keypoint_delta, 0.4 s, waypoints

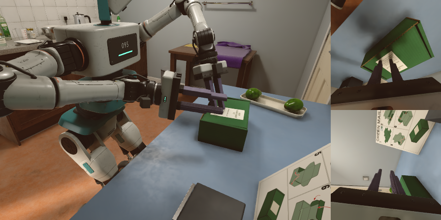R 154 238 473, 99 10 -14, -10 99 4, 31. L 201 334 635, 23 90 -37, 84 0 55, 26. Base. Camera 438, 0 48 88, 100 -1 0

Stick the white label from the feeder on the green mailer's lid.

R501501501499500497500500498 L495460506507502507492502497 B500500500
